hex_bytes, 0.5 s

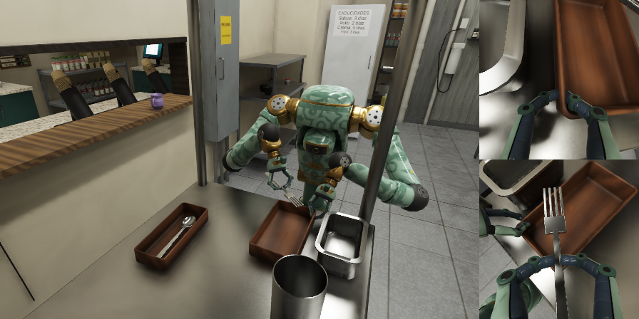R 129 435 700, 23 81 -54, -93 3 -36, 4, tips 0 -9 84, 0 6 85. L 221 495 659, -44 76 -47, -83 -15 54, 0, tips 0 7 96, 0 -3 96. Camera 525, 0 43 90, 100 -1 0

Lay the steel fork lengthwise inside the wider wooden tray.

9838CE9795447DEBC1FFF8008008008008008007FF7FC7FF800800800FFF800800800800800800
